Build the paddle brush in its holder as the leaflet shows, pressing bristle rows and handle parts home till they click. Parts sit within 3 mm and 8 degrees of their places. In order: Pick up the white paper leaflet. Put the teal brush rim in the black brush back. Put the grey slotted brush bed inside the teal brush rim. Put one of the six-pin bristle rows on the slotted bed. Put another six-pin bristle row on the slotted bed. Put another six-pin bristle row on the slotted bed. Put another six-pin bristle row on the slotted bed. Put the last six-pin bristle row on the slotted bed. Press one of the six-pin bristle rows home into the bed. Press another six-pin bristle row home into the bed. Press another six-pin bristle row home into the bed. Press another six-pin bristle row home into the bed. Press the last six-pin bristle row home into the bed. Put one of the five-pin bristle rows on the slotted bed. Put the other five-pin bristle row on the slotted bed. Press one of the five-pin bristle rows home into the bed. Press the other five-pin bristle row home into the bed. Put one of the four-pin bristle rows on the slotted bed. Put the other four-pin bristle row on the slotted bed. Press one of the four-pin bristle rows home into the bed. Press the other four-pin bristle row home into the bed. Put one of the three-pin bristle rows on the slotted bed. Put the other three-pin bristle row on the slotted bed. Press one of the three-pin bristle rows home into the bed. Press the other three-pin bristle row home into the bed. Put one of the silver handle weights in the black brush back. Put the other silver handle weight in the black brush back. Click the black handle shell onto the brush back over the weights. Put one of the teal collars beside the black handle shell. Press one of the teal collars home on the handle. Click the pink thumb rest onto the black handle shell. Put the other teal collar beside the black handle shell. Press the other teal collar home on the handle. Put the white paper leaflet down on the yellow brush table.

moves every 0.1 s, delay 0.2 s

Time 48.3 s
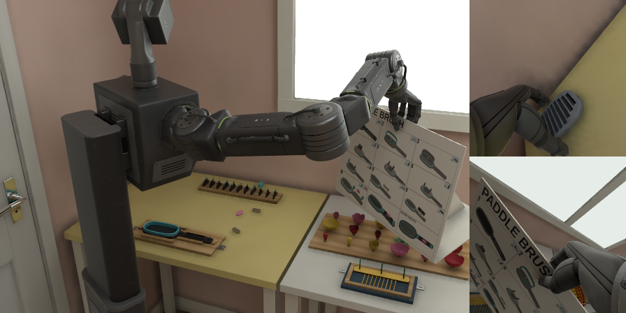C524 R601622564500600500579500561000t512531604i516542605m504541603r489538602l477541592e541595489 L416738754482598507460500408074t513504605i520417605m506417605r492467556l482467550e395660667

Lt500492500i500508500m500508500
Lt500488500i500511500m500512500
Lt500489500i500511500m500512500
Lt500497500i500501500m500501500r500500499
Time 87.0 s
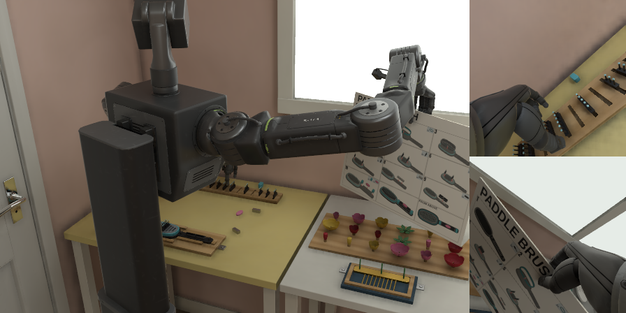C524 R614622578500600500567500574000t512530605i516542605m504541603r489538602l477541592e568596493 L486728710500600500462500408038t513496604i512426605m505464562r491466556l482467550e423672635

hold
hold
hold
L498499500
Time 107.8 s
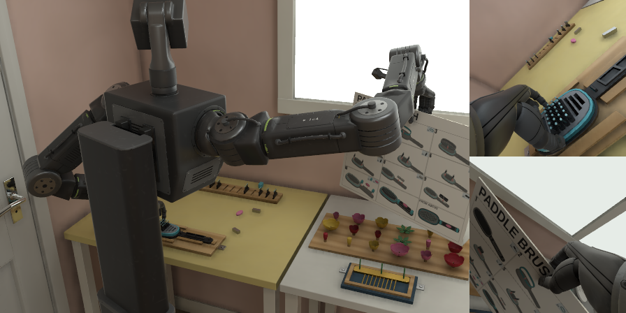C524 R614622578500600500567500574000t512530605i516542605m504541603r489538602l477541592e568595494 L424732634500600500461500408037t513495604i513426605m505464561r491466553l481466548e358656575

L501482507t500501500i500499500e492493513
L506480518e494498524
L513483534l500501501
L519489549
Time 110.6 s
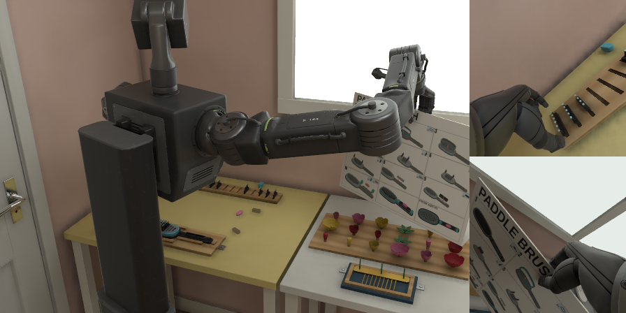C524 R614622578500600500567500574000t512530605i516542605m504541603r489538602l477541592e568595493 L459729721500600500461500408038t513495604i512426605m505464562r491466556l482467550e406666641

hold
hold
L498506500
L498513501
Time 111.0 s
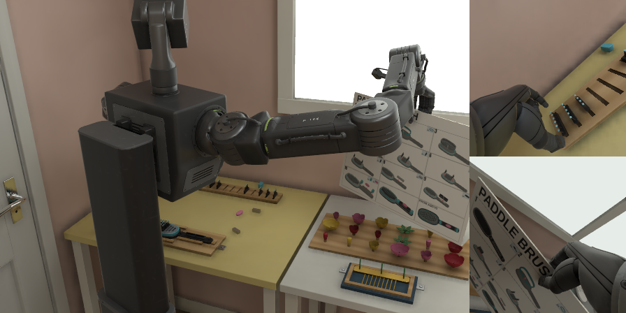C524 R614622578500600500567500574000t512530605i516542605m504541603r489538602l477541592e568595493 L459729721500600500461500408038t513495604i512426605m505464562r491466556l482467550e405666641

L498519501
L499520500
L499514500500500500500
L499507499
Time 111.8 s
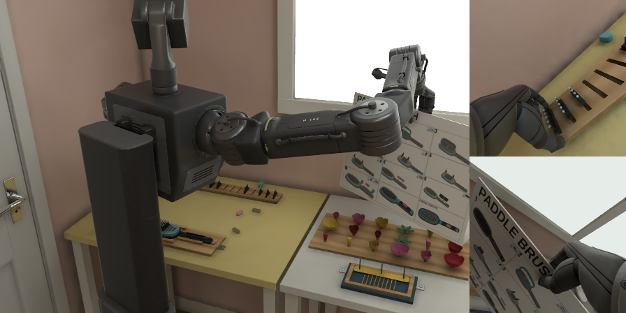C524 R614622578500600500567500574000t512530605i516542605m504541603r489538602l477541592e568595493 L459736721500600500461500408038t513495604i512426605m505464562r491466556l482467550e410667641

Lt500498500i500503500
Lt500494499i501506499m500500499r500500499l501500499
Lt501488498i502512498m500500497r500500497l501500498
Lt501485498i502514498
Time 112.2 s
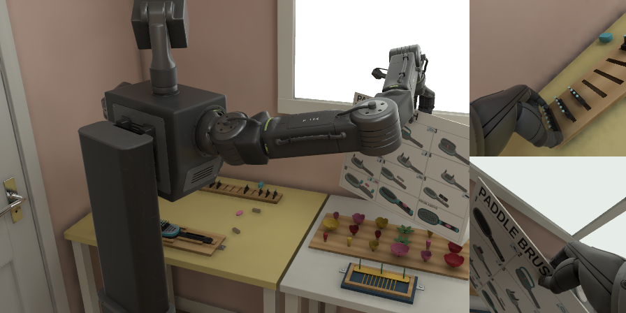C524 R614622578500600500567500574000t512530605i516542605m504541603r489538602l477541592e568595493 L459736721500600500461500408028t513489605i512433605m505464562r491466556l482467550e410667641

Lt501484498i501515498m500500497l501500498
Li501516498m500500497r500500498l501500498
Lr500500498
Lm500500497r500500498l500500498
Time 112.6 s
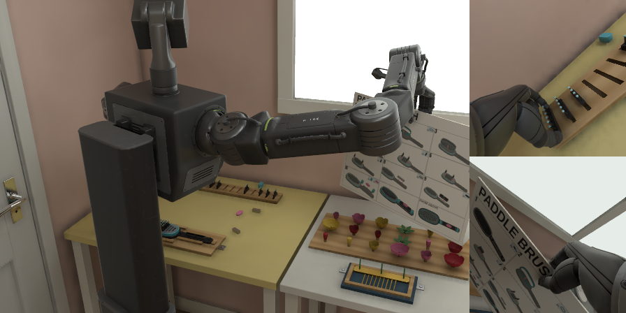C524 R614622578500600500567500574000t512530605i516542605m504541603r489538602l477541592e568595493 L459736721500600500461500408026t513488604i513434605m505464559r492466553l483467548e410667641

hold
Lm500500498r500500498l500500498
hold
Lm500499498r500499498l500499498
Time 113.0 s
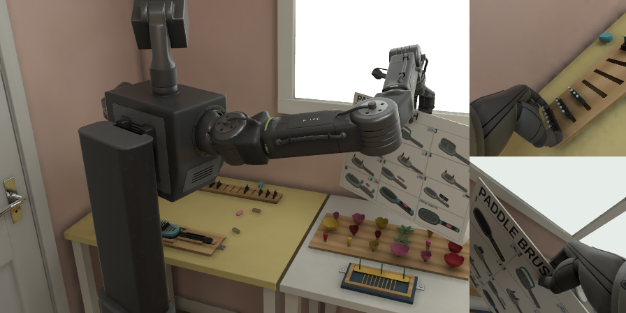C524 R614622578500600500567500574000t512530605i516542605m504541603r489538602l477541592e568595493 L459736721500600500461500408026t513488604i513434605m505464555r492467551l482467546e410667641

hold
hold
L499495499
L499491499r500499499l500499499
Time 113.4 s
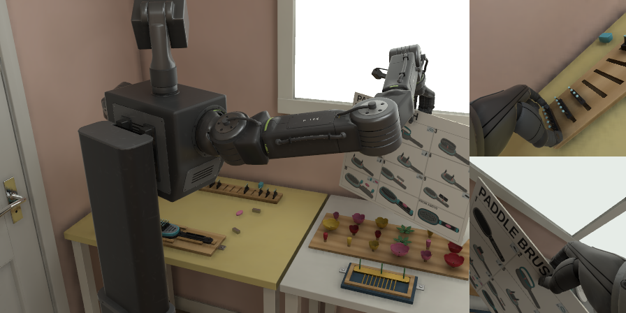C524 R614622578500600500567500574000t512530605i516542605m504541603r489538602l477541592e568595493 L459736721500600500461500408027t513488604i513434605m505463553r492466549l482466544e410667641

L499486499
L498482499
L497471495
L494463488m500499500r499499499
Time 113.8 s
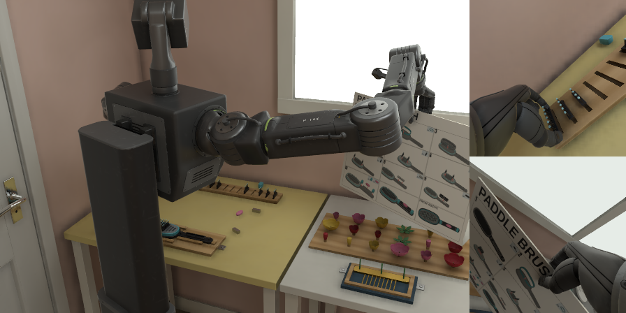C524 R614622578500600500567500574000t512530605i516542605m504541603r489538602l477541592e568595493 L459734721500600500461500408027t513488604i513434605m505463553r492465548l482466543e408666641

L487467471
L479476454
L473487441
L471494436
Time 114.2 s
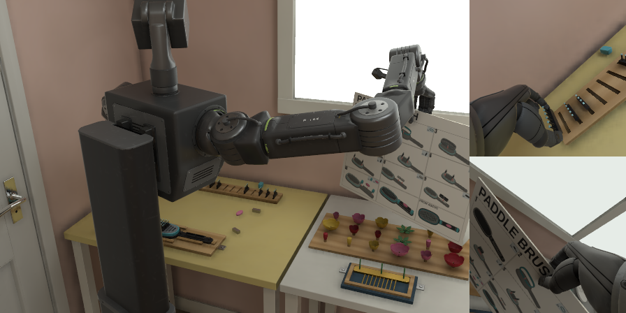C524 R614622578500600500567500574000t512530605i516542605m504541603r489538602l477541592e568595493 L457724718500600500461500408027t513488604i513434605m505462553r491464547l482465542e400666639

L471498434e448493467
L471500434
L471500434
L471500434
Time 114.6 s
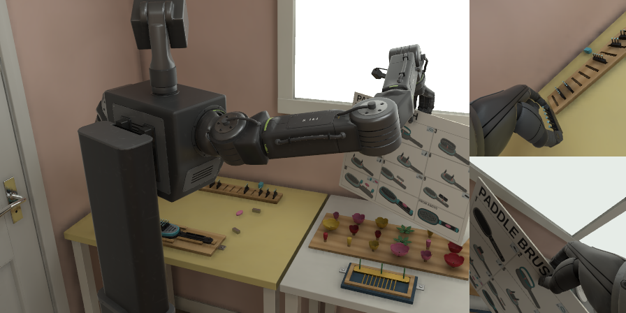C524 R613622578500600500567500574000t512530605i516542605m504541603r489538602l477541592e568595493 L449721698500600501461501408027t513488604i513434605m505462553r491464547l482465542e382665628

L471500433
L470500433
L470500433
L470500434
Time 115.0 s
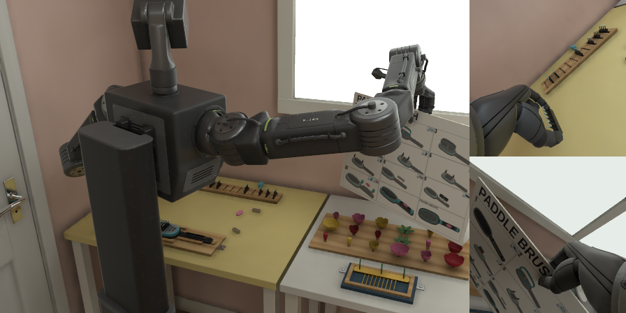C524 R614622578500600500567500574000t512530605i516542605m504541603r489538602l477541592e568596493 L440721677500600501461501408027t513488604i513434605m505462553r491464547l482465542e367662615

L470500434
L471501435e478477443
L472506438
L475512445t502484497i501515497
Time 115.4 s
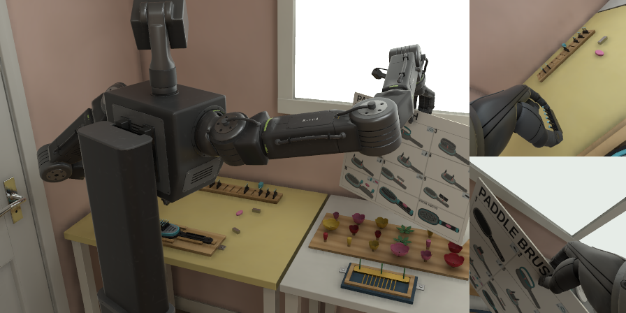C524 R614622578500600500567500574000t512530605i516542605m504541603r489538602l477541592e568595494 L431720656501600500461501408027t513488604i513434605m505462553r491464547l482465542e357657597

L482519461
L489522477
L495518490499500500500
hold
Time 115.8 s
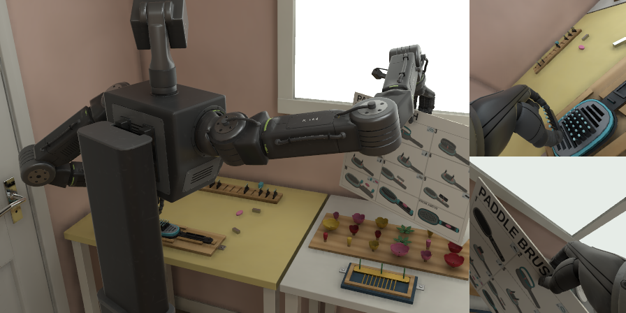C524 R614622578500600500567500574000t512530605i516542605m504541603r489538602l477541592e568595494 L423723637500600500461500408027t513488604i512434605m505462553r491464547l482465542e354651580

L498504499
hold
hold
hold
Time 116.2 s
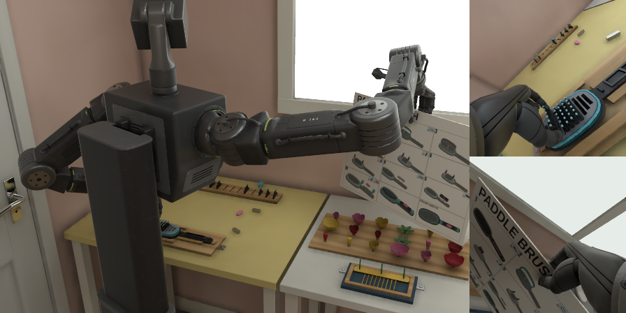C524 R614622578500600500567500574000t512530605i516542605m504541603r489538602l477541592e568595494 L422728635500600499461500408027t514488604i512434605m505462553r491464547l482465542e355652577

hold
Lt500484498
hold
hold
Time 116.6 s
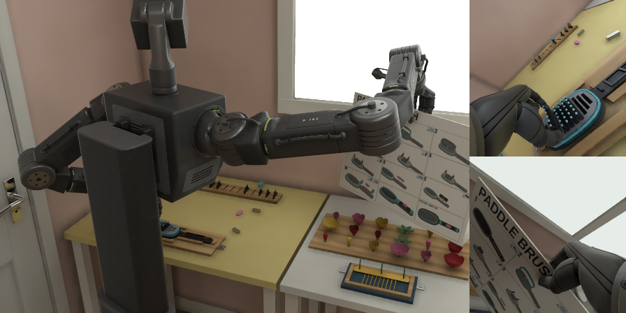C524 R614622578500600500567500574000t512530605i516542605m504541603r489538602l477541592e568595494 L422728635500600499461500408027t514488604i512434605m505462553r491464547l482465542e355652577

hold
hold
hold
L499500500
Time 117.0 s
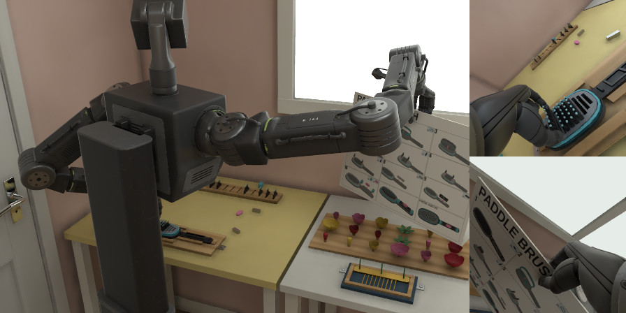C524 R614622578500600500567500574000t512530605i516542605m504541603r489538602l477541592e568595494 L422728635500600499461500408027t513488605i512434605m505462553r491464547l482465542e355652577

hold
hold
L498502500500500499500
L498504501500501496500t499484497
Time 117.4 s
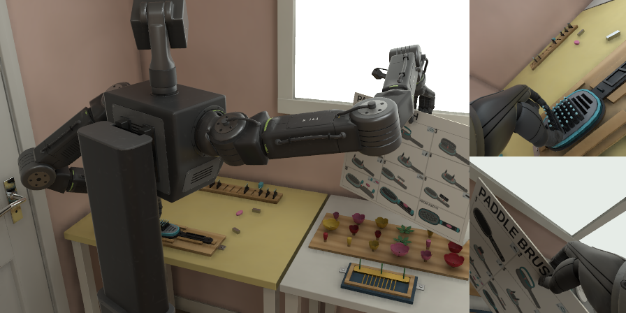C524 R614622578500600500567500574000t512530605i516542605m504541603r489538602l477541592e568595494 L422728635500600499461500408027t513488605i512434605m505462553r491464547l482465542e355652577

L498506501500501494500
L498507500500501494500
L498507500500501496500
L498507500
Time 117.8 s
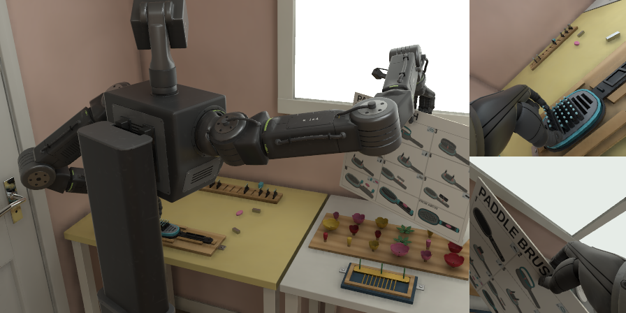C524 R614622578500600500567500574000t512530605i516542605m504541603r489538602l477541592e568595494 L422729635503600499460501408027t512488604i512434605m505462553r491464547l482465542e354651577

L499507500
L499499499
hold
hold
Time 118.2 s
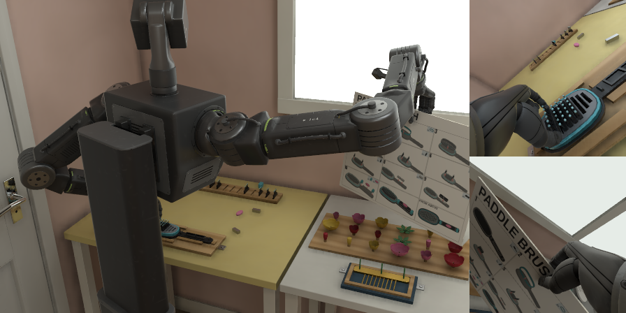C524 R614622578500600500567500574000t512530605i516542605m504541603r489538602l477541592e568595494 L422731635507600499460502409027t512488604i512434605m505462553r491464547l482465542e355651577

hold
L499500500
Lt502484498
L499499500
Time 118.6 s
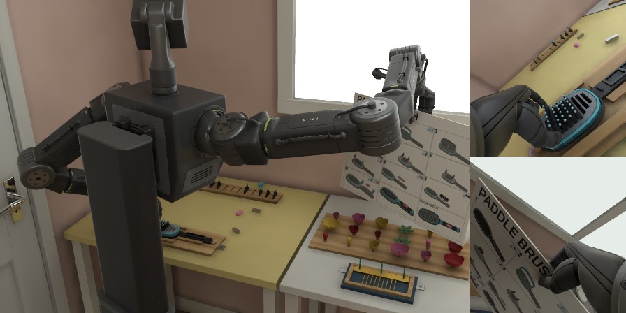C524 R614622578500600500567500574000t512530605i516542605m504541603r489538602l477541592e568595494 L422730635507600499460502409027t512488604i512434605m505462553r491464547l482465542e354651577

L499496500
L499493500
hold
hold
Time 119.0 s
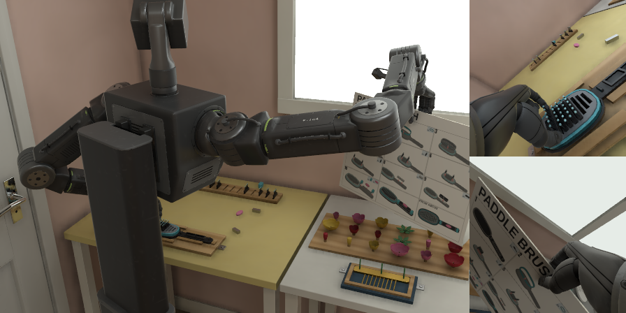C524 R614622578500600500567500574000t512530605i516542605m504541603r489538602l477541592e568595494 L422730635507600499460502409027t512488604i512434605m505462553r491464547l482465542e354651577

hold
hold
hold
hold
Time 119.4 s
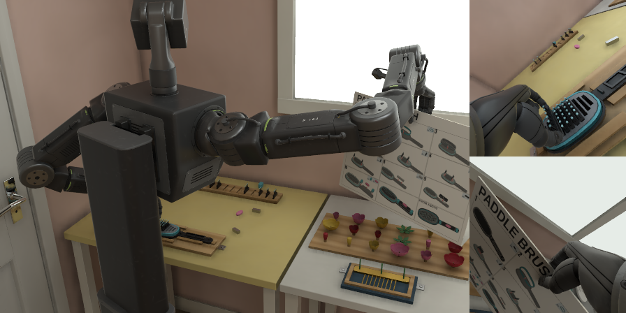C524 R614622578500600500567500574000t512530605i516542605m504541603r489538602l477541592e568595494 L422729635507600499460502409027t512488604i512434605m505462553r491464547l482465542e354650577

hold
hold
hold
hold
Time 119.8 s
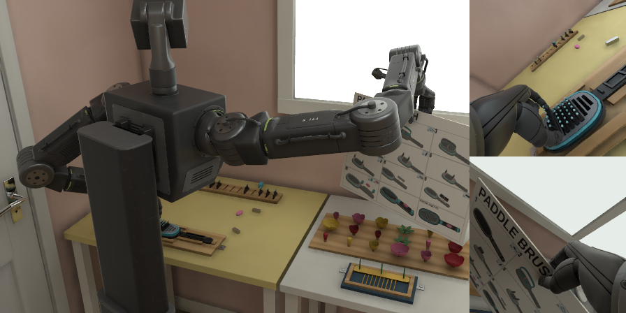C524 R614622578500600500567500574000t512530605i516542605m504541603r489538602l477541592e568595494 L422729635507600499459502409027t512488604i512434605m505462553r491464547l482465542e354650577

hold
hold
L499502499499499499500
L498504499499499498500
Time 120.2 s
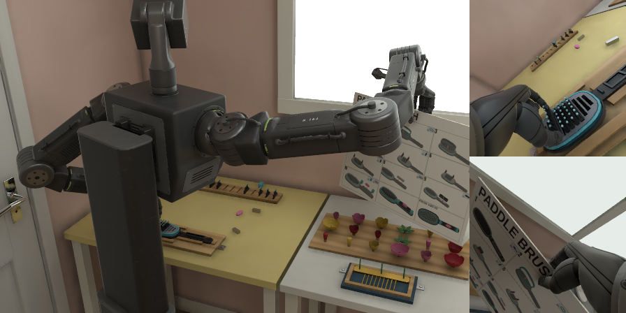C524 R614622578500600500567500574000t512530605i516542605m504541603r489538602l477541592e568595494 L422729635507600499460502409027t512488604i512434605m505462553r491464547l482465542e354650577

L498506499499498498500
L498507499
L499507499
L499506499
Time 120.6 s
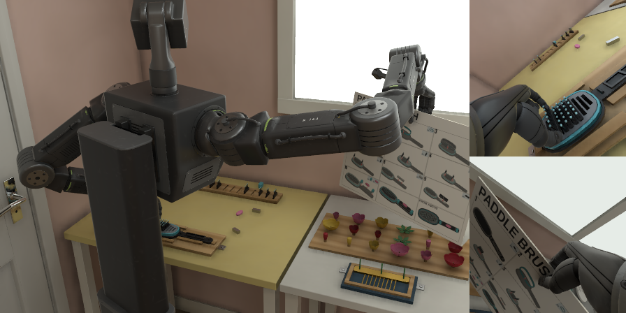C524 R614622578500600500567500574000t512530605i516542605m504541603r489538602l477541592e568595494 L422730635508600498461502408027t512488604i512434605m505462553r491464547l482465542e354651577

hold
L499502500
L499501500
hold
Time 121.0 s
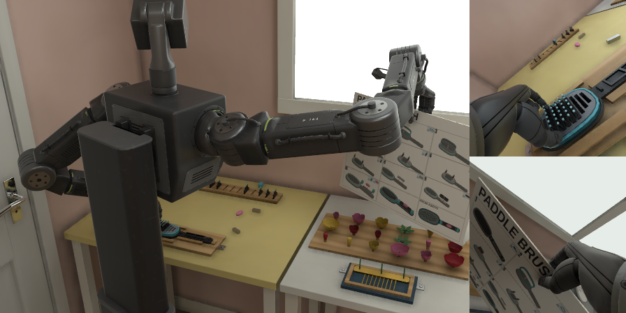C524 R614622578500600500567500574000t512530605i516542605m504541603r489538602l477541592e568595494 L422732635508600498461502408027t512488604i512434605m505462553r491464547l482465542e355652576

hold
Lt501486498i502514498
Lt501494499i501506499
Lt500501500i500499500
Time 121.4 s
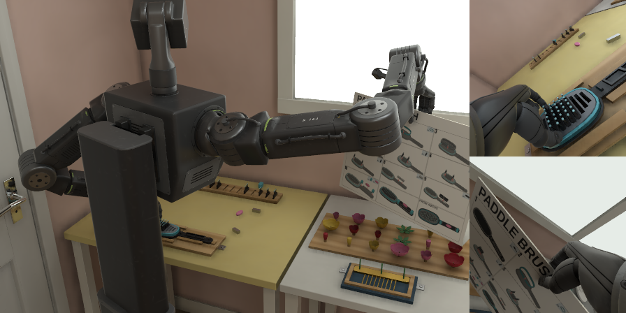C524 R614622578500600500567500574000t512530605i516542605m504541603r489538602l477541592e568595494 L422732635508600498461502408027t512488604i512434605m505462553r491464547l482465542e355652576

Lt500501500
Lt500501500i500499500
Lt500502500i500498500
Lt500504500i500496500
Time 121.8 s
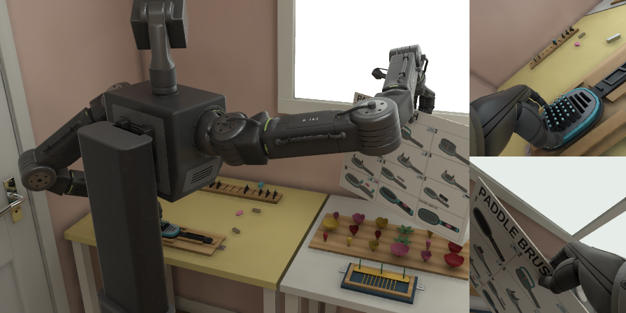C524 R614622578500600500567500574000t512530605i516542605m504541603r489538602l477541592e568595494 L422732635508600498461502408030t512490604i512432605m505462553r491464547l482465542e355652576

Lt500505500i500495500m500501504r500501504l500501501
Lt500503500m500502506r500501503l500501504
Lm500501506r500502506
Lm500500505r500500503l501501505
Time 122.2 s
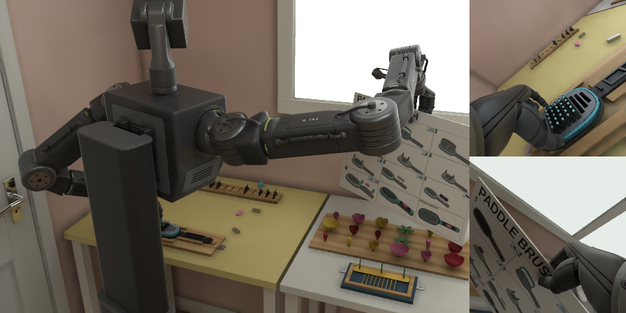C524 R614622578500600500567500574000t512530605i516542605m504541603r489538602l477541592e568595494 L422732635508600498461502408036t512494604i512428605m505463555r491465549l482466543e355652576

L499497499r500500503
L499494499m500500502l501500503
L499489499r500501502
L499484500m500500501r500500501l500500501
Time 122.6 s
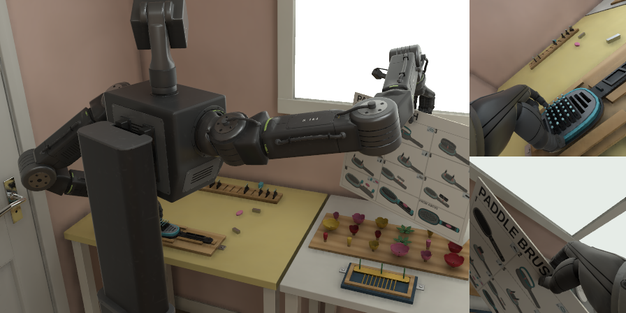C524 R614622578500600500567500574000t512530605i516542605m504541603r489538602l477541592e568595494 L422732635508600498461502408037t512495604i512427605m505463561r491465553l482467549e355652576

L499480500r500500501
L498478500
L498482500
L499489500
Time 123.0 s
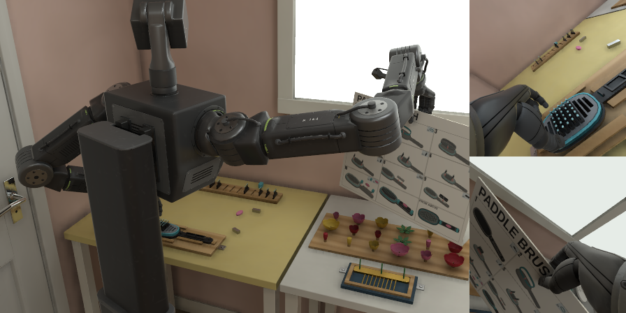C524 R614622578500600500567500574000t512530605i516542605m504541603r489538602l477541592e568595494 L422726635508600498461502408037t512495604i512427605m505463562r491466555l482467550e353649576

hold
hold
hold
hold
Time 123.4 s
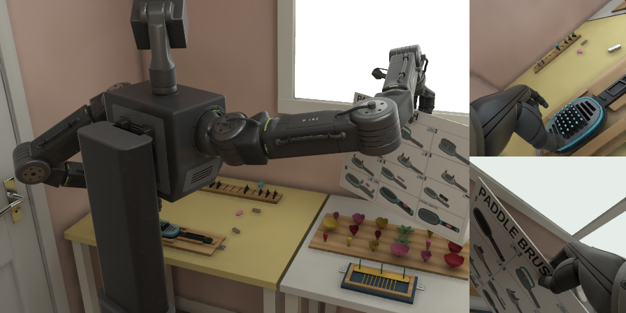C524 R614622578500600500567500574000t512530605i516542605m504541603r489538602l477541592e568595494 L422723635508600498461502408037t512495604i512427605m505463562r491466555l482467550e352647577

Lt500502501i500497501
Lt500508500i500491500
Lt500512499i500487499
Lt501513498i501488498
hold
Lt500505499
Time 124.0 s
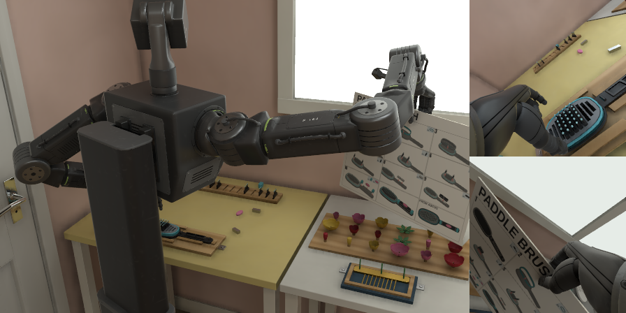C524 R614622578500600500567500574000t512530605i516542605m504541603r489538602l477541592e568595494 L422723635508600498461502408052t512504604i512415605m505463562r491466555l482467550e352647577

hold
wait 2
L501501503500500501500t500492502i499507502
L503503507500500503500t500489499i499513496
L505504510501500504500t500486493i500515491
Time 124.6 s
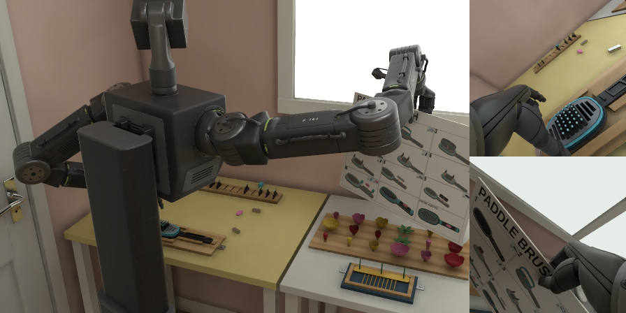C524 R614622578500600500567500574000t512530605i516542605m504541603r489538602l477541592e568595494 L422723635508600498461502408061t512511603i513411604m505463562r491466555l482467550e352647577

L505504511501500505500t500488488i500512486
L506504511501500504500t500490489i500505492e505511514
L505504510501500504500t500496494i500503496
L503503507t500498499i500500499
